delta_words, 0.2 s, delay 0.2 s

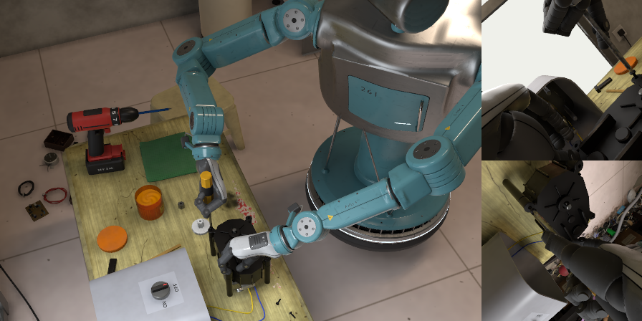R -140 1085 793, -58 33 -75, 75 57 -33, 0, tips 77 84 83, 23 38 64, 4 34 62. L -46 1187 731, -35 93 -4, 93 35 14, 13, tips 15 -33 124, 21 -61 125, 5 -61 125. Camera 1314, -2 75 66, 100 3 0

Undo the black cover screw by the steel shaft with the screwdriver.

R right 40 down 3 near 11 ccw 38t488511497i500504493m501503494 L down 5 tipaway 0 open 7t499507501i500501500m500500500
